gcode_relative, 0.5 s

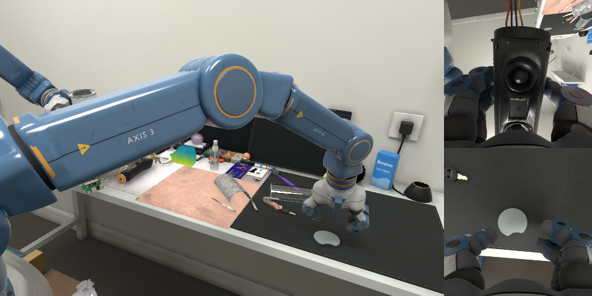R 605 -513 68, 29 -3 -96, 9 -99 5, 55, tips 0 -39 110, 15 38 112, -15 38 111. L 460 74 233, -13 -96 -24, 99 -14 0, 51, tips 0 38 115, 21 -34 117, -9 -36 117. Camera -92 -522 473, 86 37 -36, 42 -91 5

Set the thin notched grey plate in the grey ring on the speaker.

T1 G91 G1 X8.9 Y5.4 Z-25.1 A-0.1 B-0.2 C13.2 S54.5
T2 G91 G1 X0.0 Y0.0 Z0.0 A0.0 B0.0 C0.0 S36.4
